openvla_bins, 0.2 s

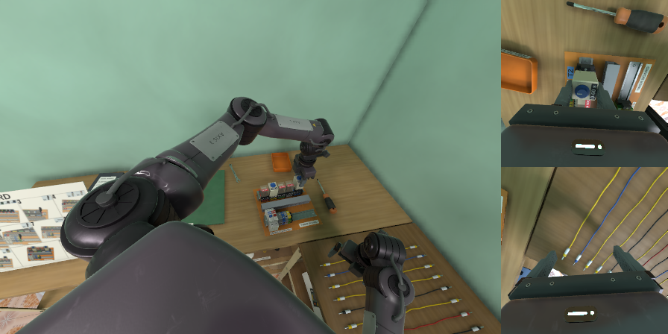R 333 343 572, 0 67 74, 73 51 -46, 110. L 227 61 776, 0 67 75, 21 73 -65, 43. Base. Head 43 48. Camera 715, 0 -67 -75

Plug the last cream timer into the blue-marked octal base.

128 128 128 128 128 128 255 125 132 129 128 128 128 77 128 128 128 128 128
